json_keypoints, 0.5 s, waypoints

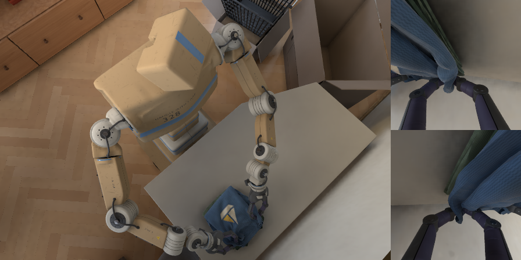R 631 -196 778, 61 41 -68, -37 90 22, 2, tips 0 1 145, 0 20 146. L 617 -28 777, 64 -37 -67, 26 93 -27, 2, tips 0 -3 144, 0 -21 145. Base. Camera 419 -195 1941, -22 17 -96, 65 76 -2
{"right": {"points": [558.3, -245.8, 860.0, 635.1, -206.4, 775.9, 626.7, -186.2, 780.8], "thumb": [0.0, 1.4, 144.9], "index": [0.0, 20.4, 145.8]}, "left": {"points": [540.3, 16.5, 857.7, 619.7, -18.0, 773.9, 614.0, -38.3, 779.7], "thumb": [0.0, -3.0, 144.2], "index": [0.0, -21.4, 144.5]}, "base": [0.0, 0.0, 0.000]}

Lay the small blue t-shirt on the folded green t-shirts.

{"right": {"points": [559.2, -247.5, 859.9, 639.8, -216.6, 774.5, 626.4, -182.5, 782.4], "thumb": [0.0, -17.8, 145.6], "index": [0.0, 22.6, 146.0]}, "left": {"points": [542.5, 20.7, 856.4, 624.4, -3.8, 769.5, 613.7, -42.7, 780.5], "thumb": [0.0, 21.0, 145.3], "index": [0.0, -23.7, 145.6]}, "base": [0.0, -0.2, 0.000]}
